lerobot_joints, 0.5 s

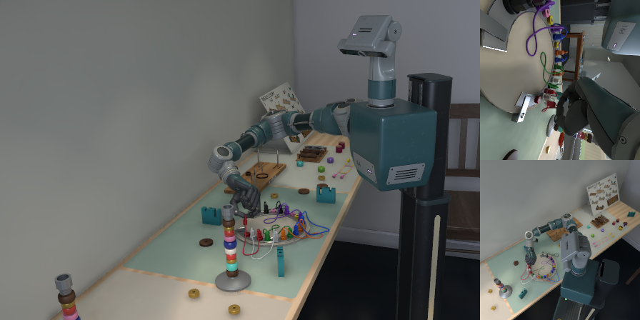R joints 66 60 -78 104 134 -68 -146, 440 -87 70, 31 69 -66, -92 40 -1, 0, tips 17 40 107, 19 50 108, 6 46 62, -10 43 55, -22 42 50. Torso joints 624. Base. Camera 679 1215 699, -17 -93 -32, -98 20 -6
{"j1.pos": 65.9, "j2.pos": 60.4, "j3.pos": -78.2, "j4.pos": 103.5, "j5.pos": 134.0, "j6.pos": -68.5, "j7.pos": -146.5, "grip.pos": 0, "thumb_x.pos": 17.1, "thumb_y.pos": 39.6, "thumb_z.pos": 106.6, "index_x.pos": 19.4, "index_y.pos": 49.5, "index_z.pos": 107.9, "middle_x.pos": 6.5, "middle_y.pos": 45.6, "middle_z.pos": 61.8, "ring_x.pos": -10.2, "ring_y.pos": 43.2, "ring_z.pos": 55.3, "little_x.pos": -21.9, "little_y.pos": 42.4, "little_z.pos": 50.1, "t1.pos": 623.7, "forward.pos": 0.0, "left.pos": 0.0, "turn_left.pos": 0.0}

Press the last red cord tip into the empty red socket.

{"j1.pos": 65.9, "j2.pos": 60.4, "j3.pos": -78.2, "j4.pos": 103.5, "j5.pos": 133.9, "j6.pos": -68.6, "j7.pos": -146.5, "grip.pos": 0, "thumb_x.pos": 19.2, "thumb_y.pos": 52.1, "thumb_z.pos": 99.2, "index_x.pos": 22.6, "index_y.pos": 37.5, "index_z.pos": 99.4, "middle_x.pos": 6.5, "middle_y.pos": 45.7, "middle_z.pos": 61.3, "ring_x.pos": -10.3, "ring_y.pos": 43.3, "ring_z.pos": 55.4, "little_x.pos": -21.9, "little_y.pos": 42.4, "little_z.pos": 51.1, "t1.pos": 623.7, "forward.pos": 0.0, "left.pos": 0.0, "turn_left.pos": 0.0}
